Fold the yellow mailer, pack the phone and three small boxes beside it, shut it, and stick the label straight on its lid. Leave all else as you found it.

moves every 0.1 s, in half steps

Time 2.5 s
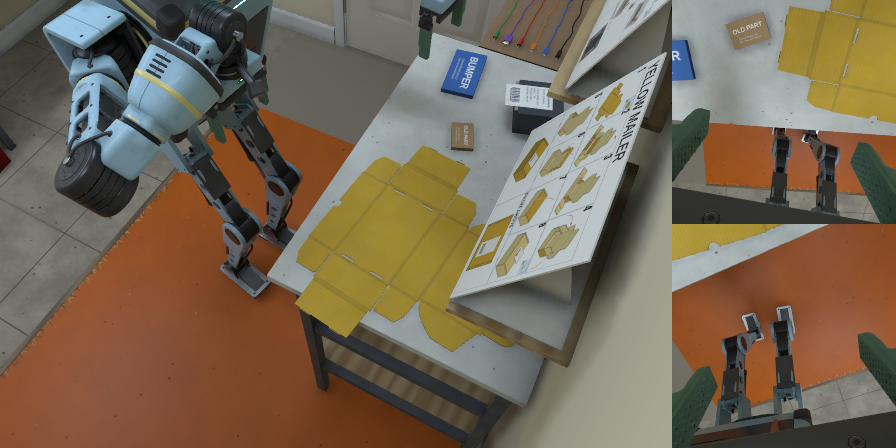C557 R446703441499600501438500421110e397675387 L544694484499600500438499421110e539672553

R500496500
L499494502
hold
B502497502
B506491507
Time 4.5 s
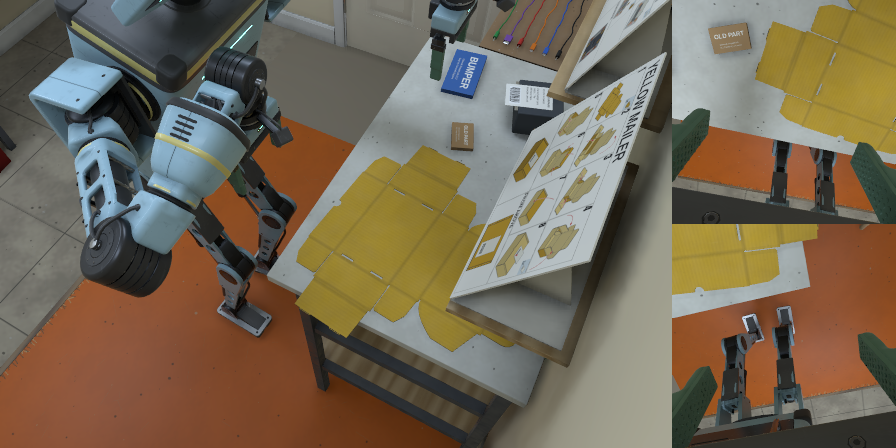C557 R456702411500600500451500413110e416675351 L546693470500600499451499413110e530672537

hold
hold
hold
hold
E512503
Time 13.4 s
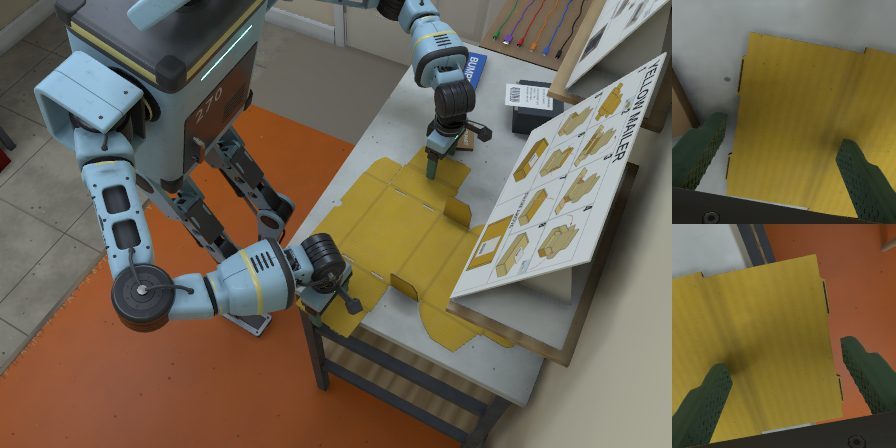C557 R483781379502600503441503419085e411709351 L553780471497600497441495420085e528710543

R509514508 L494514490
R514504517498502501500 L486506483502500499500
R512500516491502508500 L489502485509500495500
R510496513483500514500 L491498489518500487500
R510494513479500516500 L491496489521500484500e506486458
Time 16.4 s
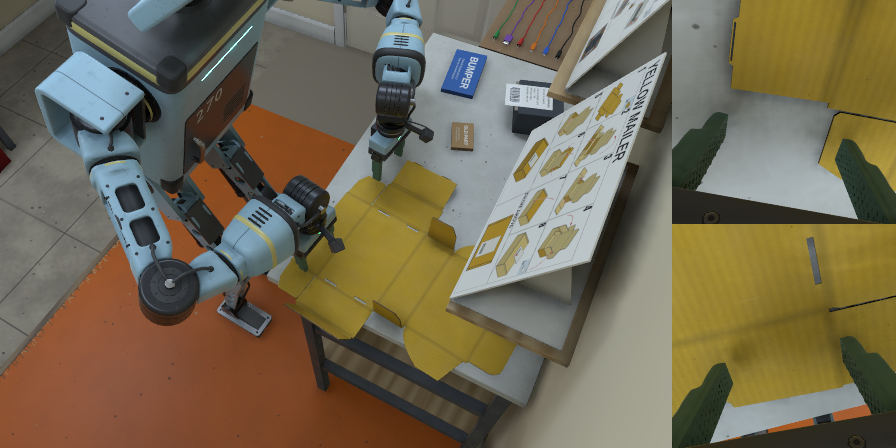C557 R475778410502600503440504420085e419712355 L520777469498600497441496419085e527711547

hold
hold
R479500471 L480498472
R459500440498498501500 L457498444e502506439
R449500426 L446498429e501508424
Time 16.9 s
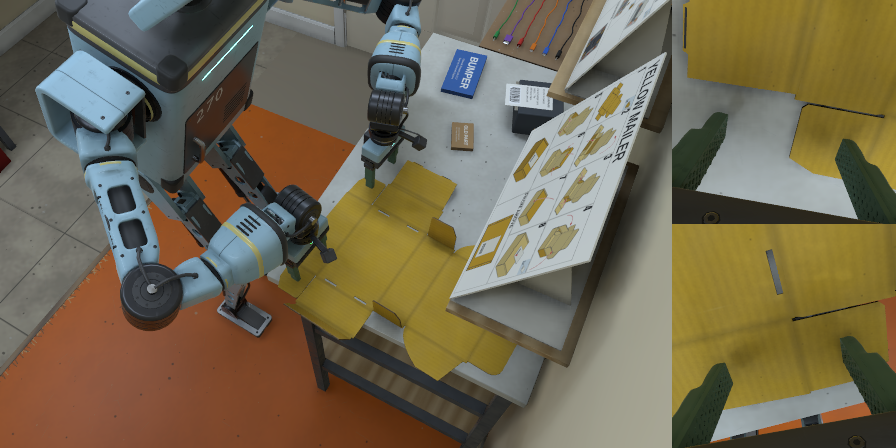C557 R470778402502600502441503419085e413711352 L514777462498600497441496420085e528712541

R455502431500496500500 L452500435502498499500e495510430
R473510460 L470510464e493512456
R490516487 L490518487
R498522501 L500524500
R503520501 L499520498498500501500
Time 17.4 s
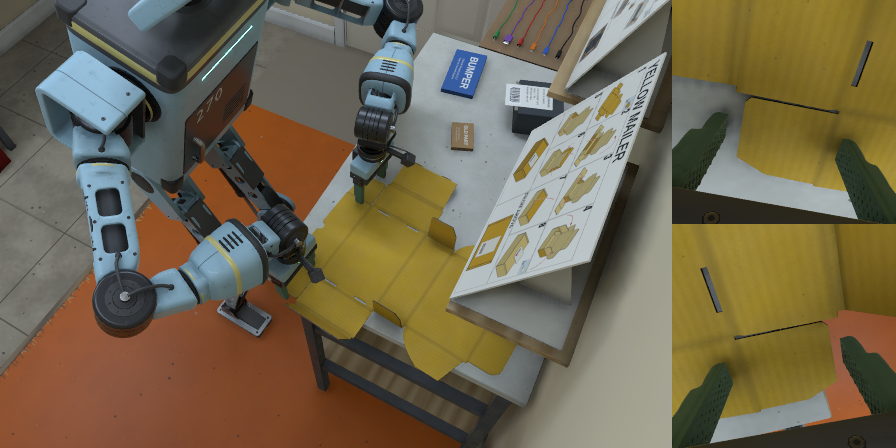C557 R465782395502600503442503418085e403709349 L509780455498600497442497419085e526715530

R508514509 L492512491
R514504520498500501500 L486504483502500499500
R512500516490500506500 L489500485508500493500
R508496509482500513500 L494496490516500488500
R508496509478500515500 L494494490522502485500
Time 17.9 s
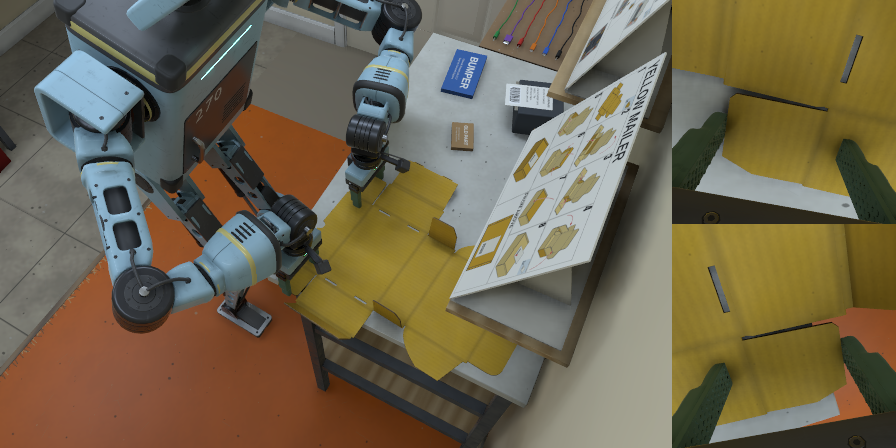C557 R466781397495600493442491419085e410711351 L508780453505600507442508419085e525715524

R510492513482500513500 L493490488518502487500
R515474522500500500500 L486472480500502500500
R522452531520500486500 L478450469480502514500e509484511
R530440545533500477500e475478484 L468440456467500523500e509486525
R539446556537498472500 L461446446462502526500
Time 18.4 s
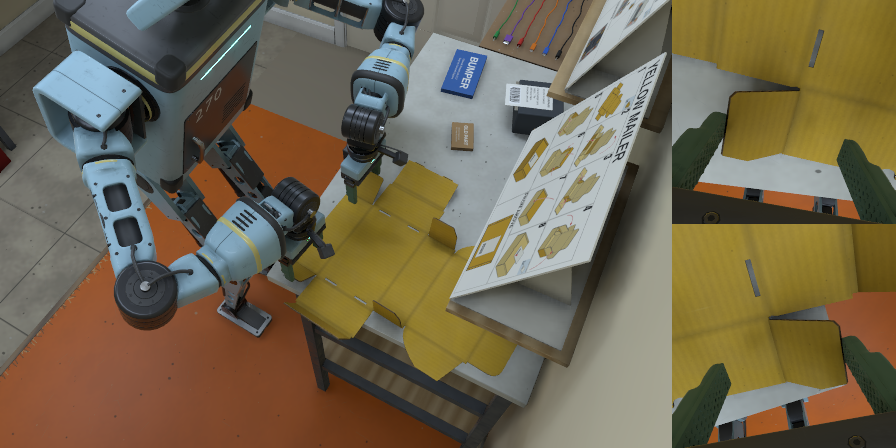C557 R470769402500600499441500419087e413707351 L504768448500600500443500418087e526711521

R545466564542498472500 L453466437461502529500
R547488568543498471495 L451488433460502532495
R539526556545498470500 L458524446457502533500
R527560540545500470495 L471558461457500533495
R515590519536500475495 L485586481466500529495
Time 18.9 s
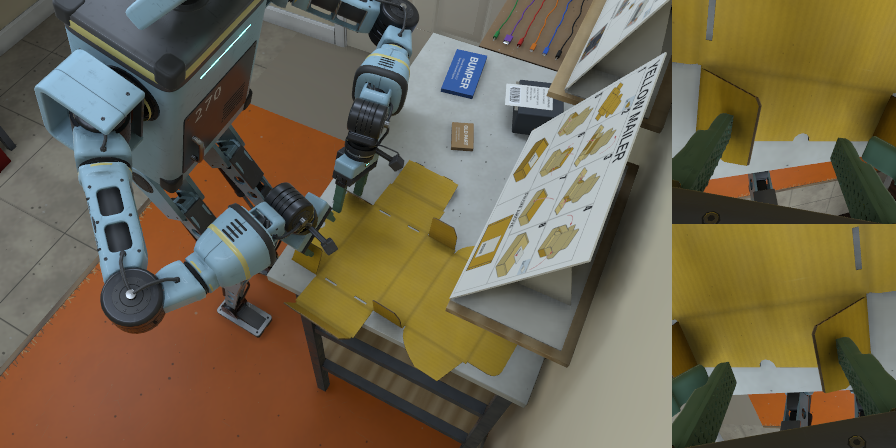C557 R478767415520594529445535424078e407711351 L495767436479593471446464424077e524718526

R517572514530500476500 L488564479469500522495
R509504508518500483495e471502498 L494502490479500512495e492512527
R500460504505496493517 L495460498490504503516
R500448504494476497500 L499440498495524491500
R496458500483452498500 L503446501498546480500
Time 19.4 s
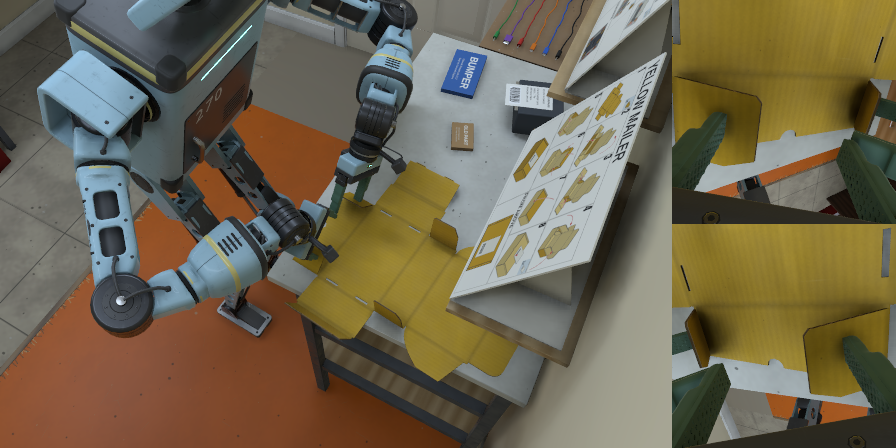C557 R480768416526588541459548422089e401713350 L494766434470587461440451437087e524722532

R496462505479440496500 L499446494496560477500
R495468503477438497500 L502454487495562475500
R492472498476436498500 L512466480493560476500
R486476492474436499500 L519478473496558477500
R484482484474438499500e529470502 L527490466498560476500
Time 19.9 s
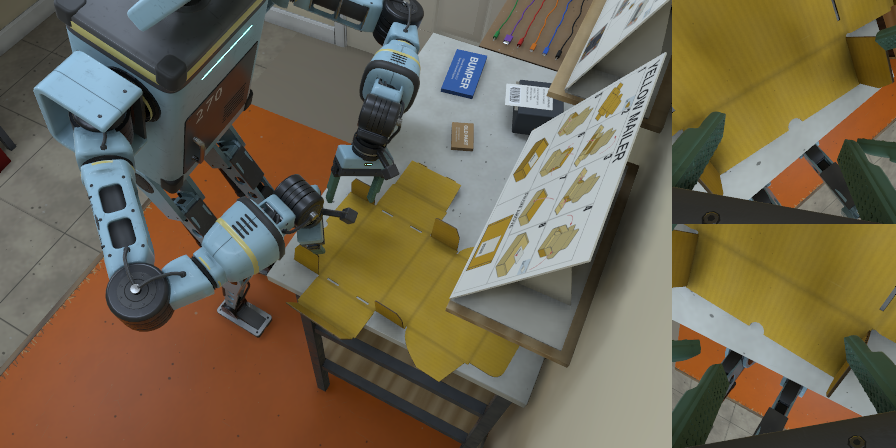C557 R477760415508595530511529405090e411706351 L497756430472593475407467483088e526712521

R481486479476438498500e521470500 L530496460497560474500
R479490471476438498500e511476499 L533500456495560475500
R475496468476440498500e503482496 L535504455495558475500
R474502466476440498500e500480496 L535504455497558474500
R474508462476440498500 L533508456497558474500
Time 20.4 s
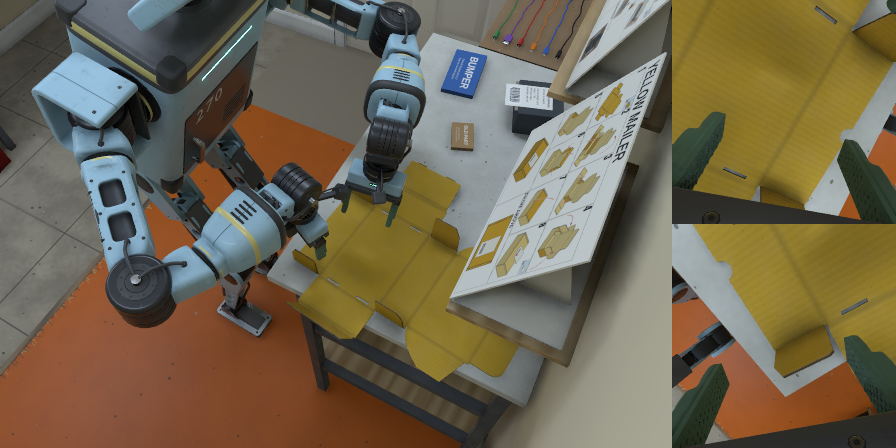C557 R472758407500599512558510419090e413700350 L505757419481597484406487531088e522706505

R478518464478446498500 L529522461496552477500
R483528473483456498500 L524544468496540481500
R489522485490474499500 L514576480497524490500e481524479
L505592493e482536489
L500564500e489530497
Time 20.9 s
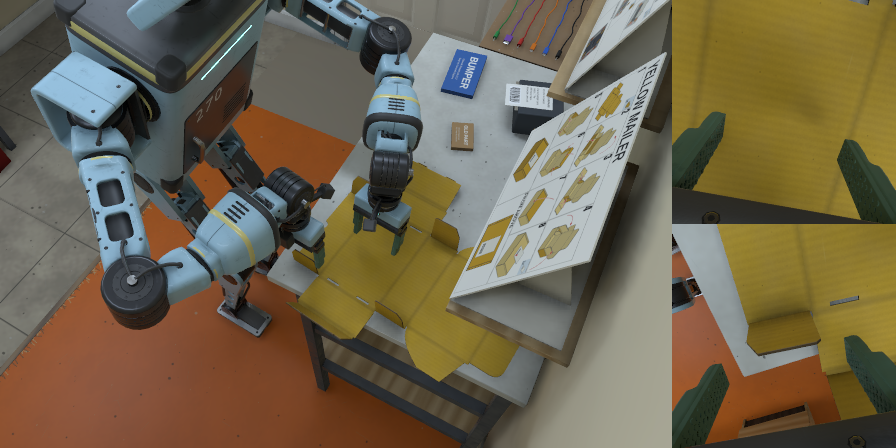C557 R468762401500600500581500442090e412699349 L510773413489598486419499559088e517709496

R501502502500500500500 L498524501
hold
L500500500
R504500500 L504500503502496499497
R534498499 L520494523503474498500
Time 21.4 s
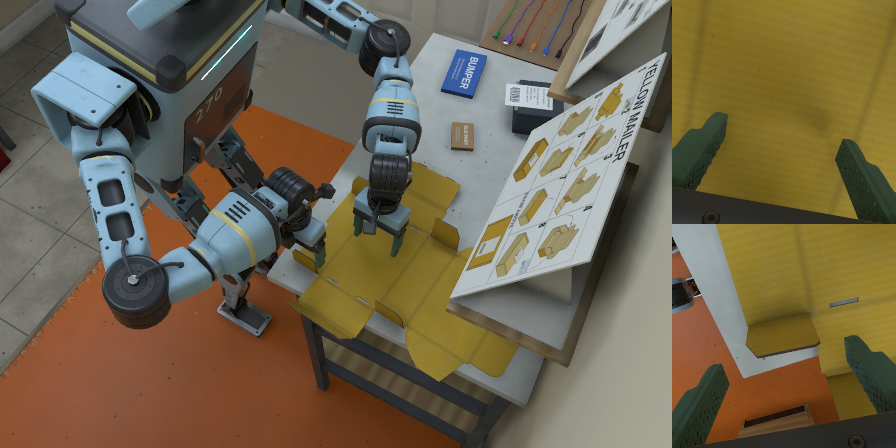C557 R469762401500600500581500442090e412699350 L511774413490599486417500556085e517710496

R567494497 L539486545506452499500
R585492496 L550484557506442499500
R587494495500502500500 L550486557508440498500
R582504495 L546486557509440500500e523486545
R578516495 L546486557509442500500e522484543
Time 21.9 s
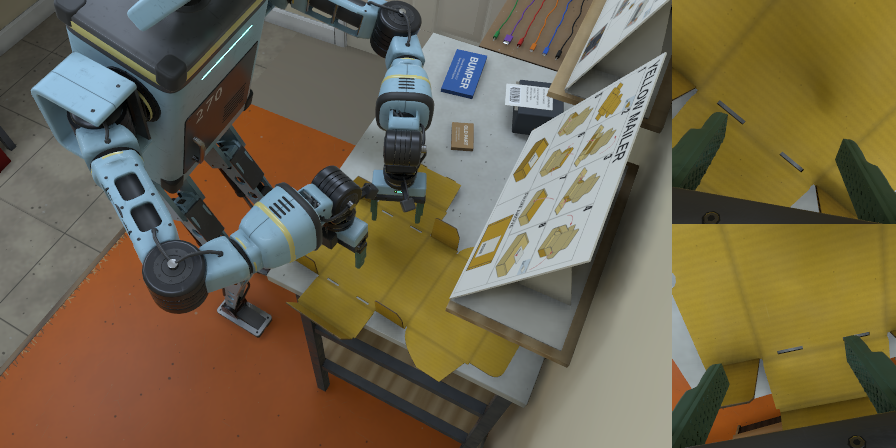C557 R491762400499600500581500441090e426700356 L523769428498599490400499505085e523708509

R562542500 L547490559508442498500
R544566501500502500500 L547496559508440498500
R528580500e522532522 L546502557508440498500
R519578501 L544508558508440498500
R510558501 L542514559508440498500
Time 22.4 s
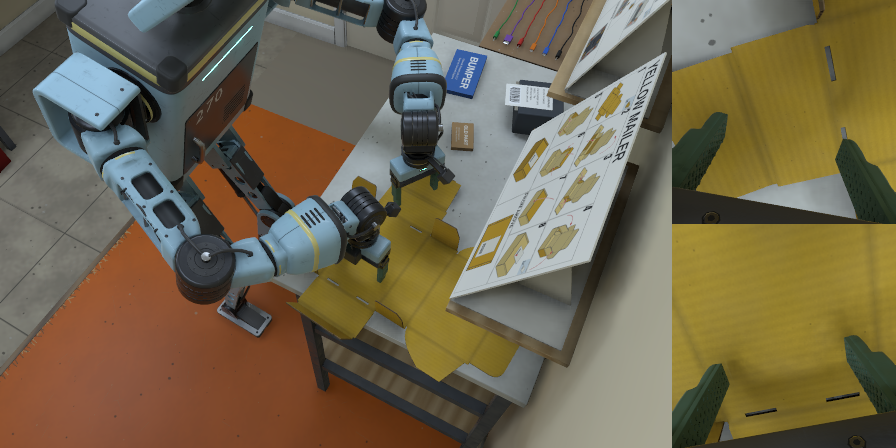C557 R501780400499600500580501440090e435707363 L536770444504600498413502452085e527707520

R503536501 L542516559509442500500
R502524499 L542518559509442500500e503500530
R500522500 L540518555508444498500
R498522501 L524512535505464497500
L510508513
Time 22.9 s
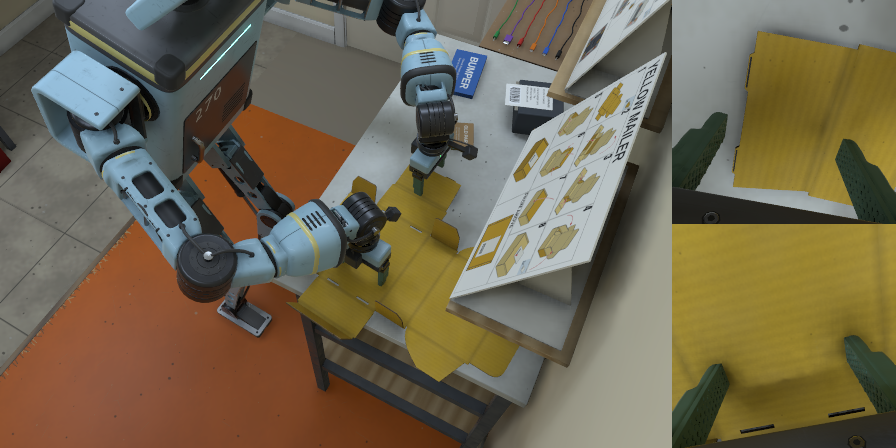C557 R501782400500600500580500440090e435709364 L544773456505600506441507420085e528708527

hold
hold
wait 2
L503498496
L504498495
L505500497
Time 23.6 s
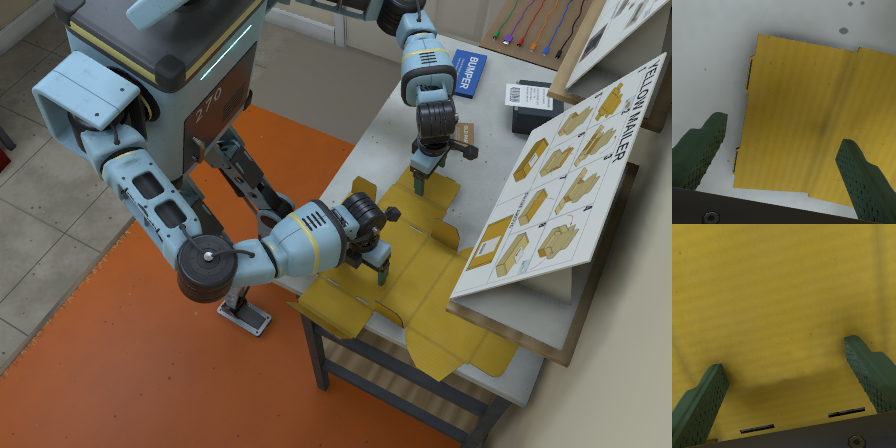C557 R501782400500600500580500440090e435709364 L544773456505600506441508420085e528708527

hold
hold
L502512499502500499500
L502524499505500497500
L501530497507500496500
L502528495507500496500
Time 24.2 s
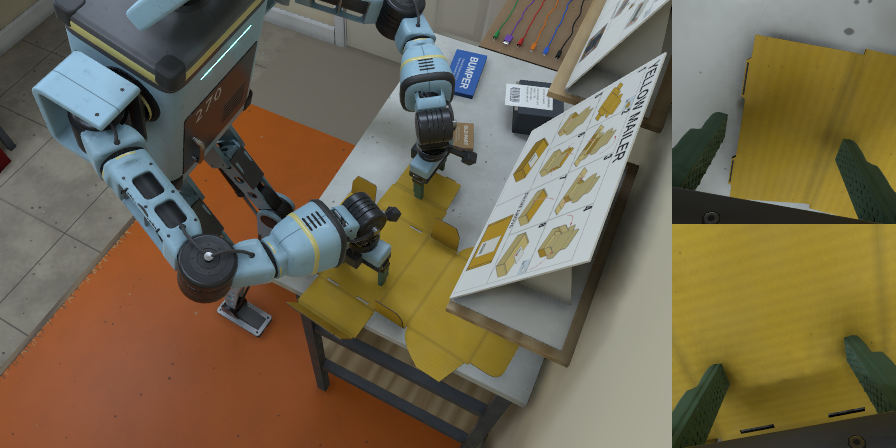C557 R501782400500600500580500440090e435709364 L544777456507599509441511420085e527710525

L495518487505500497500
L489508481
L487504482503500498500
L493500488505500497500
L488482484496502505500
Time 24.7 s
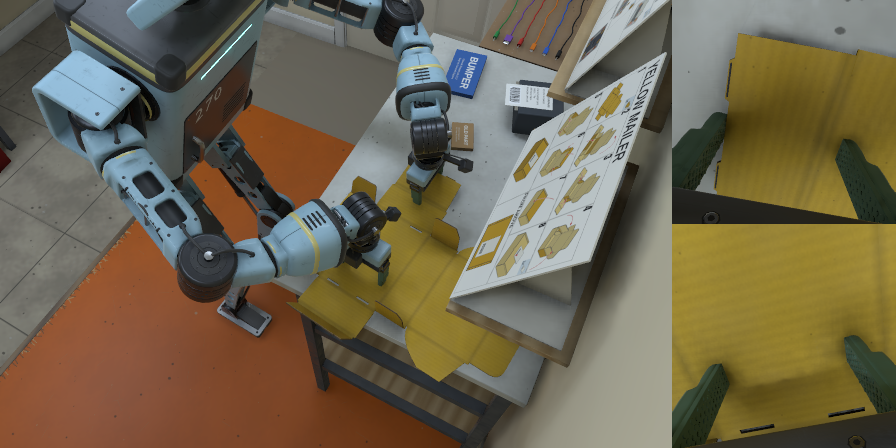C557 R501782400499600500580500440090e435709364 L543778454510599514442517420085e526710521

L484460475484502512500
L476450465476500518500
L472452458472500520500e507488517
L466462452472502523500
L462470448470502524495
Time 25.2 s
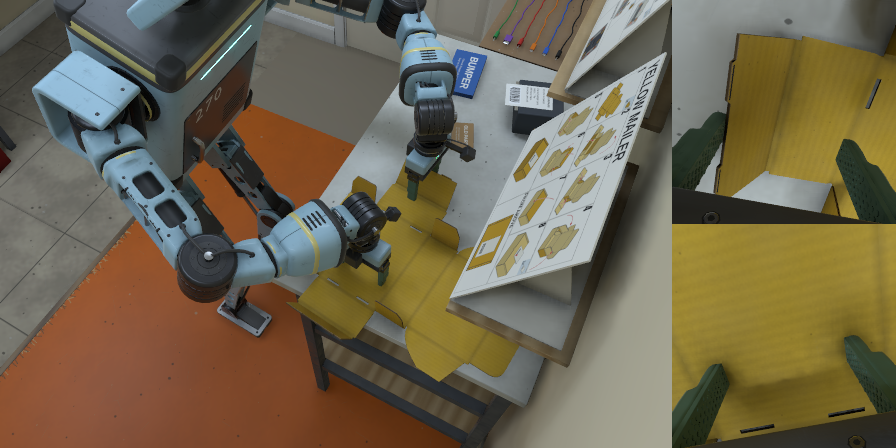C557 R501782400500600500580500440090e435710364 L538767447497600495441494420086e528708524

L463480450468500525500
L466492452470500524495
L473516460470500524495
R498516501 L479530471471500521500
R500484500 L491500484480500514495
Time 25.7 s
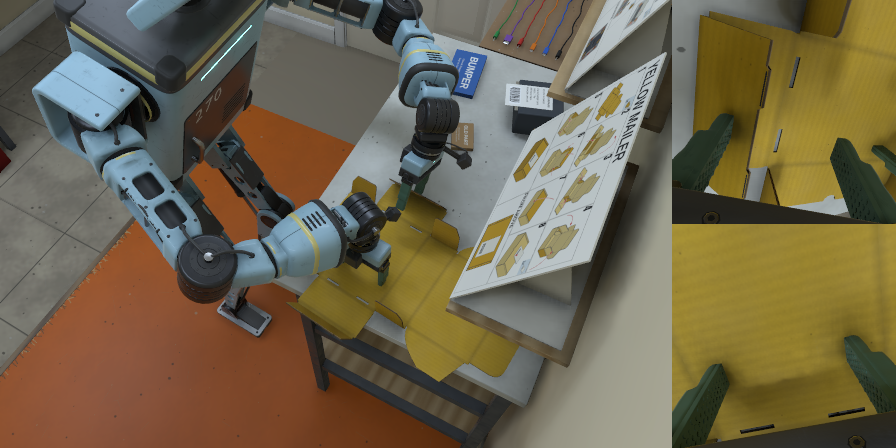C557 R501782400500600500580500440090e435710364 L530767436477592469445462426076e526716527

R498448501 L499460494491504505512
R494412501 L498446497496524493500
R478408498 L491462496497548486500e507468480
R454428500500500500500e469460469 L487476485496560481500
R430452503e453470465 L482484476495560480500
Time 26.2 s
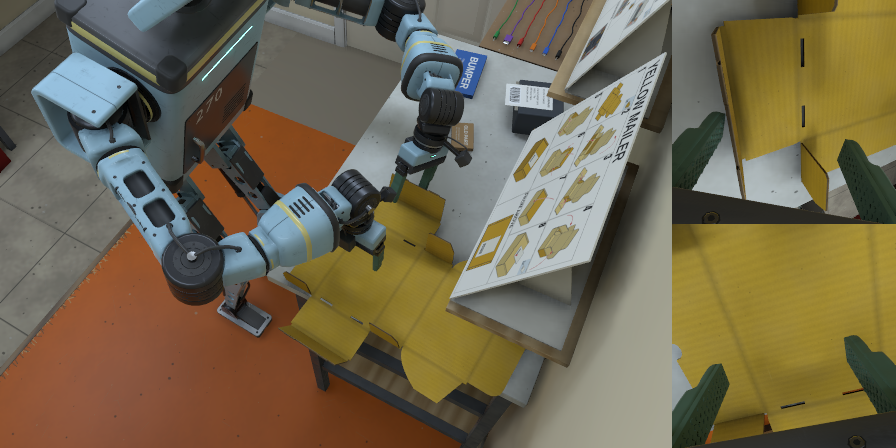C557 R496764400500600500580500440090e431701359 L528757434474592471424462447088e527710524

R413480505e443488463 L475494468495560480500
R405500507e437500466 L470498464495560480500
R402512509e435506470 L468502460495562480500
R410510507e440502474 L473500460494562481500
R441510506 L472504463495560480500
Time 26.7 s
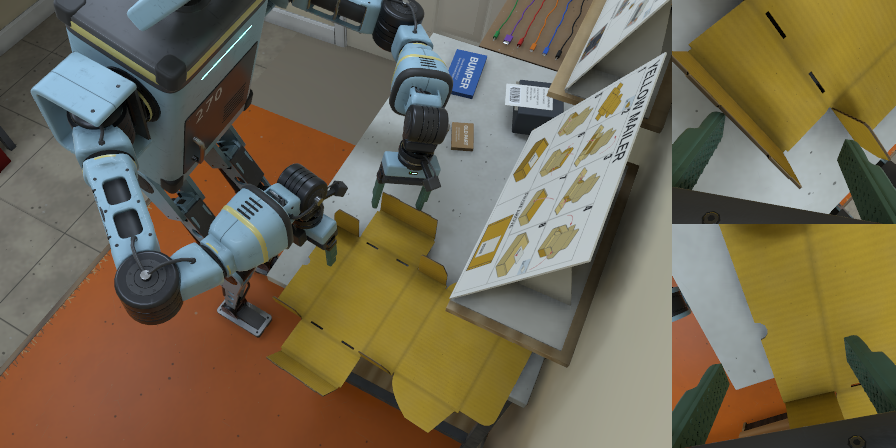C557 R474761402500600500580499440090e415699351 L522756425478595480403476494088e525707511

L472504463495560480500
L474502462494560481500
L478510464494558481500
L479524466495552482500
L479544471497542486500
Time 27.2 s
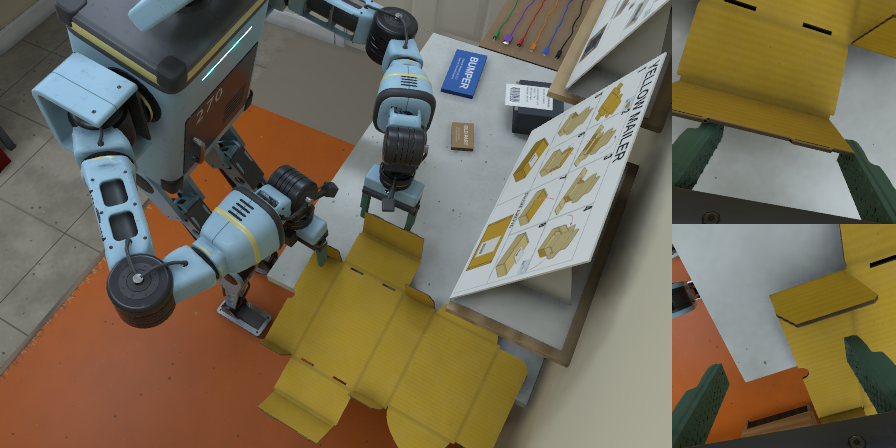C557 R470762403500600500580500440090e414700350 L514758414487598485414496551088e520705499

L486576483498522492500
L494592494e482538492
L500564500500500500500
L500522500
hold
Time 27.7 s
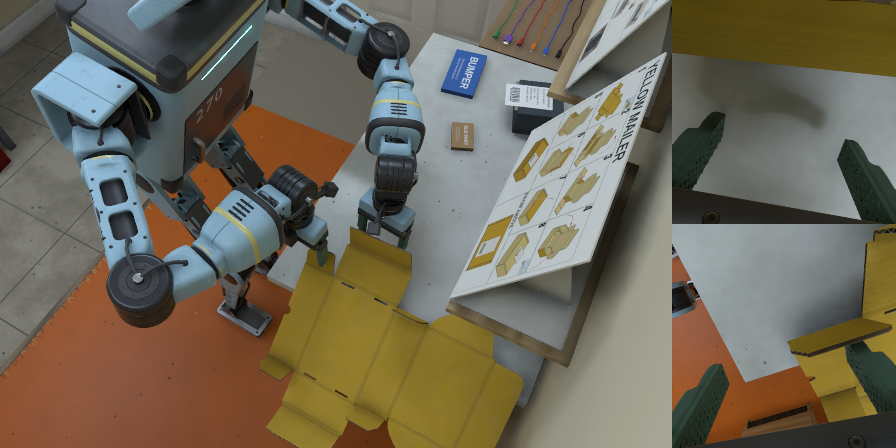C557 R470762402500600500580500440090e414699350 L513774412489598486420500560088e516712496

hold
hold
R500500500
hold
L499500503
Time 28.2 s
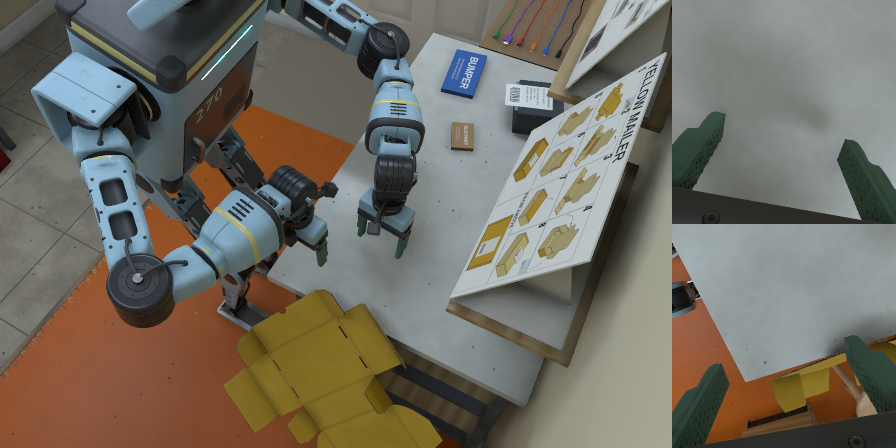C557 R469762403500600500580500440090e413699350 L512774412489598486420500559088e516712496

hold
hold
hold
hold
hold
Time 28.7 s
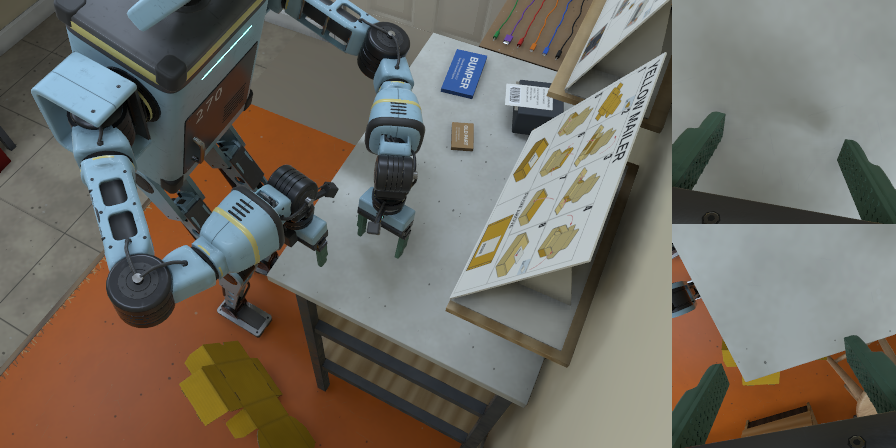C557 R469762402500600500580500440090e413699350 L512774412489598486420500559088e516712496

hold
hold
hold
hold
hold
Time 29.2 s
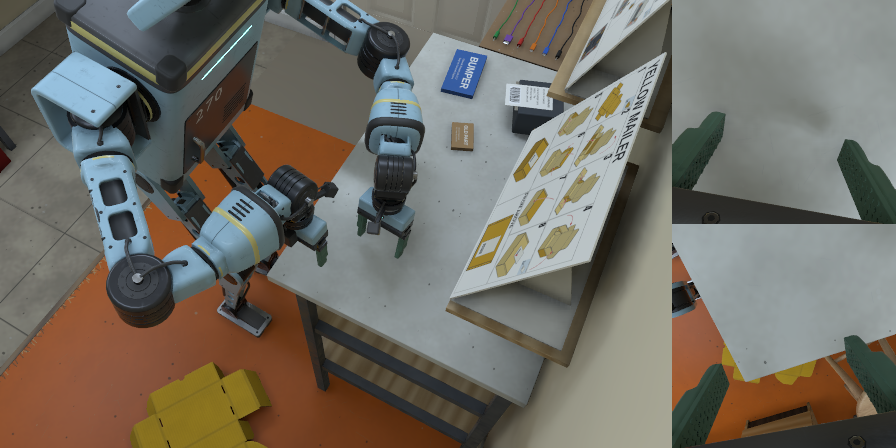C557 R469762402500600500580500440090e413699350 L512774412489598486420500559088e516712496

E498500
E482501
E454503
E419504
E388506
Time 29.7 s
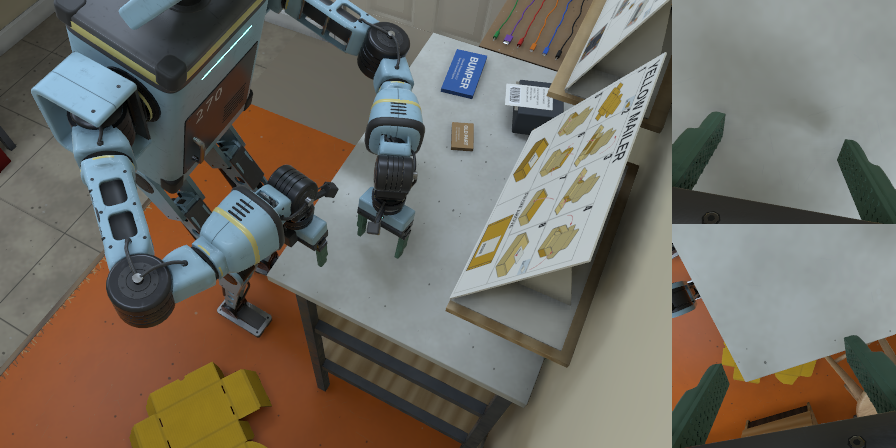C557 R469762402500600500580500440090e413699350 L512774412489598486420500559088e516712496

E366506
E356507
E360507
E377506
E405504
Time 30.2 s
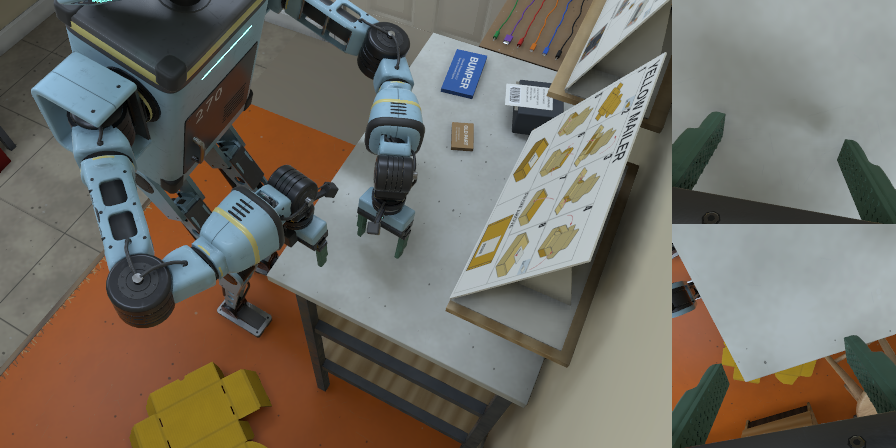C557 R469762402500600500580500440090e413699350 L512774412489598486420500559088e516712496

E441503
hold
hold
hold
hold
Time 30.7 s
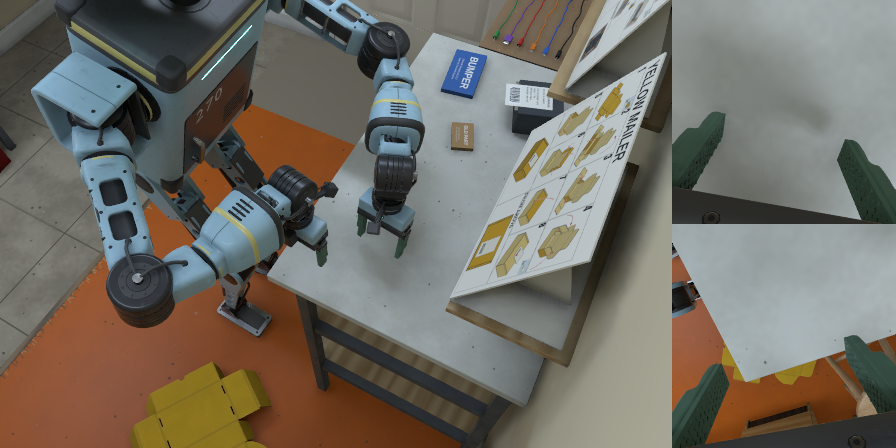C557 R469762402500600500580500440090e413699350 L512774412489598486420500559088e516712496

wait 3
B499500496
B498501489
B496501481
L498500500 B494501472
B492502464
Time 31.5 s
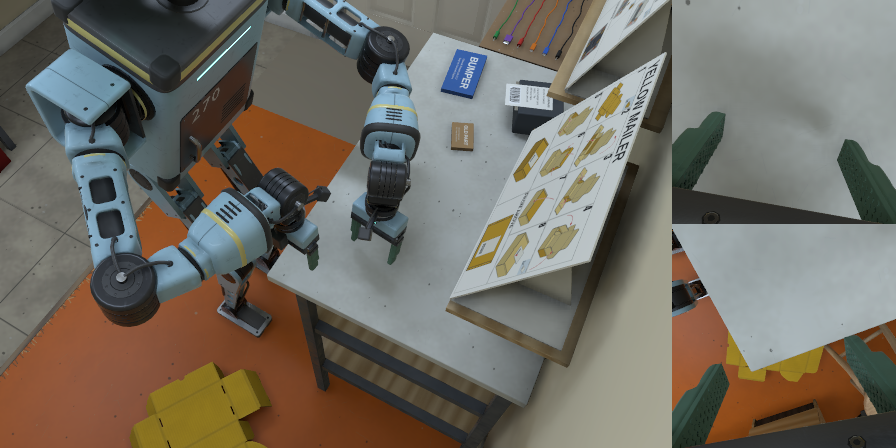C557 R464762400499600500577500436090e405699351 L507774408488598487423499563088e515712492

B491502456
B489503449
B488503443
B487504437
B486504432
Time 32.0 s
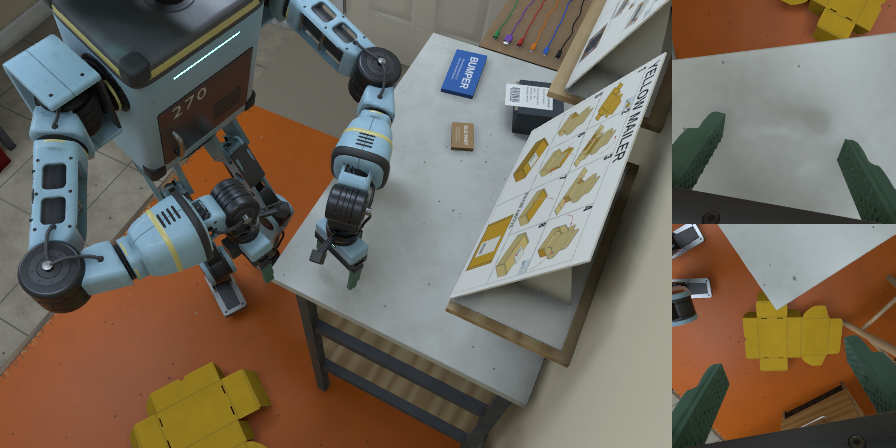C557 R441762395500600500563500422090e374699358 L485774394486598489437499577088e510712475

B485504427
B484504423
B483504420
B483505418
B483505416
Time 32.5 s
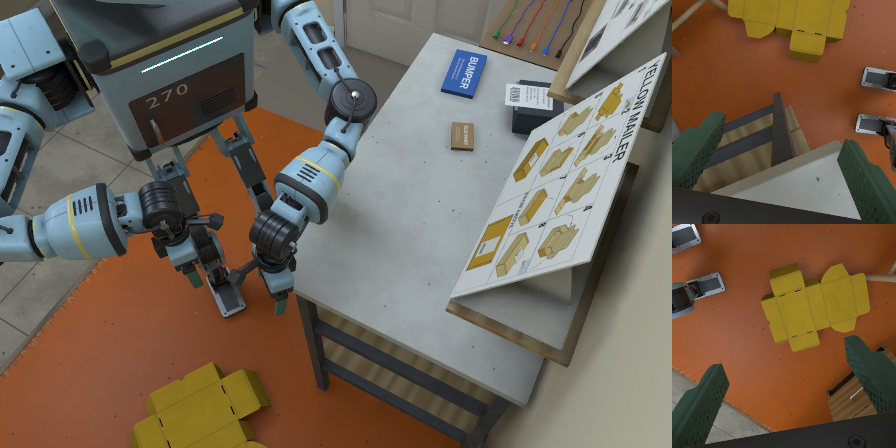C557 R407762396500600500538500408090e332699380 L449774383484598494461499592088e496712453

B483505416
B482505417
B483505418
B483505420
B484504423
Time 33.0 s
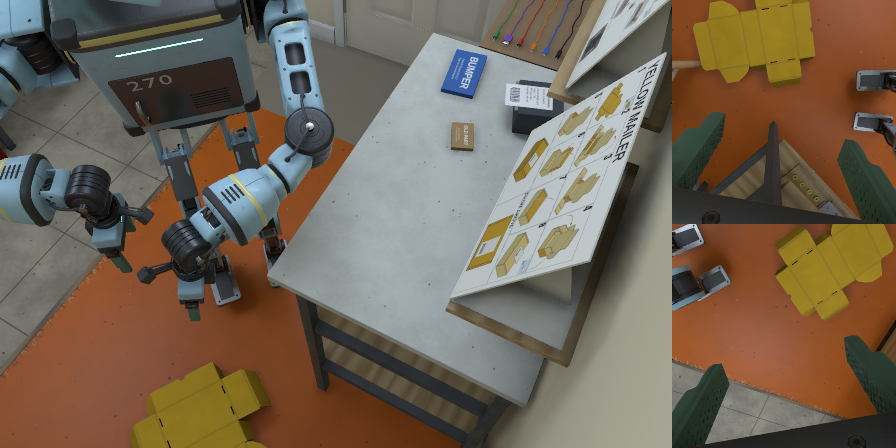C557 R373762408500600500508500400090e297699415 L409774382482598499491499600088e474712435

B485504427
B486504432
B487503438
B489503444
B490503450
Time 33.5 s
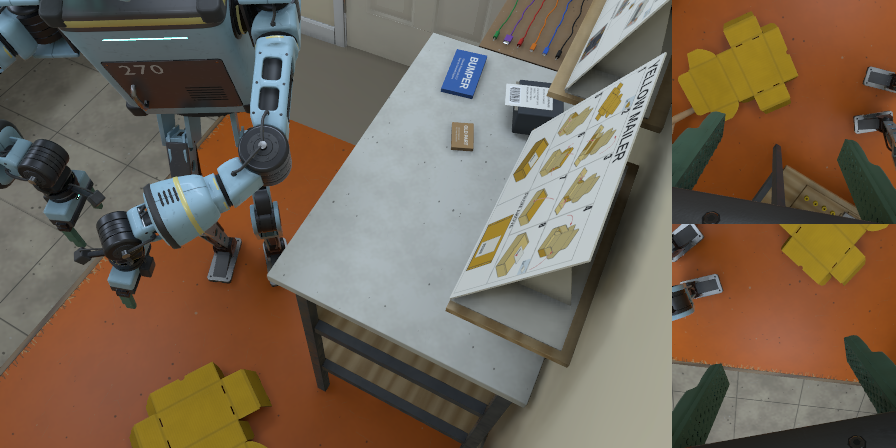C557 R350762424500600500484500401090e277699450 L378774391483598503516500599088e454712426

B491502458
B492501466
B494501474
B496501481
B498501490
